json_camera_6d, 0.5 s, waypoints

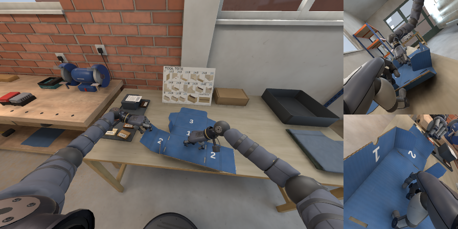R 128 196 682, -1 72 69, -96 -19 18, 38, tips 15 11 114, 15 84 116, 6 43 74, -10 40 66, -22 39 60. L -139 108 689, 57 69 45, -79 29 55, 16, tips 17 -25 106, 17 -70 107, 6 -43 74, -10 -40 66, -21 -39 60. Base. Head 11 43. Camera 616, 0 -73 -68
{"right": {"position": [0.128, 0.196, 0.682], "rotation": [-0.262, 0.666, -0.698, -0.965, -0.189, 0.183], "gripper": 0.038, "thumb": [0.015, 0.011, 0.114], "index": [0.015, 0.084, 0.116], "middle": [0.006, 0.043, 0.074], "ring": [-0.010, 0.040, 0.066], "little": [-0.022, 0.039, 0.060]}, "left": {"position": [-0.139, 0.108, 0.689], "rotation": [-0.245, 0.663, -0.707, -0.787, 0.290, 0.545], "gripper": 0.016, "thumb": [0.017, -0.025, 0.106], "index": [0.017, -0.070, 0.107], "middle": [0.006, -0.043, 0.074], "ring": [-0.010, -0.040, 0.066], "little": [-0.021, -0.039, 0.060]}, "base": [0.000, 0.000, 0.000], "head": [0.200, 0.751]}

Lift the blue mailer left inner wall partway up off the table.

{"right": {"position": [0.129, 0.207, 0.689], "rotation": [-0.258, 0.659, -0.707, -0.966, -0.179, 0.186], "gripper": 0.043, "thumb": [0.014, 0.008, 0.115], "index": [0.016, 0.089, 0.118], "middle": [0.006, 0.044, 0.074], "ring": [-0.010, 0.040, 0.066], "little": [-0.021, 0.039, 0.060]}, "left": {"position": [-0.114, 0.091, 0.666], "rotation": [-0.245, 0.659, -0.712, -0.774, 0.310, 0.553], "gripper": 0.015, "thumb": [0.017, -0.027, 0.106], "index": [0.017, -0.070, 0.107], "middle": [0.006, -0.043, 0.074], "ring": [-0.010, -0.040, 0.066], "little": [-0.021, -0.040, 0.060]}, "base": [0.000, 0.000, 0.000], "head": [0.200, 0.751]}
